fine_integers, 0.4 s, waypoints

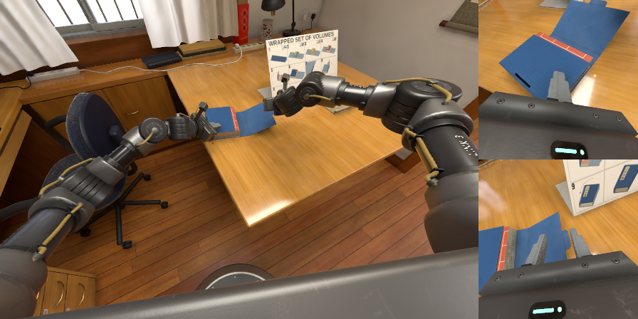R 769 -235 103, 82 0 -57, 3 -100 5, 45. L 709 9 54, 62 -58 -53, -78 -55 -32, 0. Base. Camera 124 -10 543, 62 -8 -78, -13 -99 0
76870,-23512,10254,27630,772,14356,4535,70928,936,5427,22017,-13954,14154,0,0,0,0

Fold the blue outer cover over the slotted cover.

78172,-24302,5997,27317,1016,14254,4535,70944,982,4632,22123,-14028,13953,0,-1,0,2
